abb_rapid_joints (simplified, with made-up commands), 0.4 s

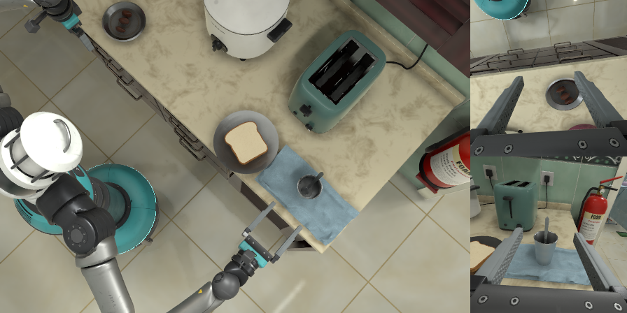R joints -64 59 70 112 -64 19 -38, 395 -488 978, 99 7 -13, 7 -100 0, 80. L joints 124 65 -96 110 -68 108 -133, 334 266 988, 0 0 -100, 0 100 0, 80. Torso joints 101. Camera 239 -454 2188, 14 14 -98, 72 -69 1
T_ROB_R: MoveAbsJ [-63.9,58.6,70.2,112.3,-63.6,19.0,-37.6], v10, fine, tool0;
T_ROB_R: g_MoveTo 80.0;
T_ROB_L: MoveAbsJ [123.8,65.5,-95.9,109.7,-67.8,108.4,-132.9], v10, fine, tool0;
T_ROB_L: g_MoveTo 80.0;
Set_torso [100.7];

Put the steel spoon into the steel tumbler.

Stop;
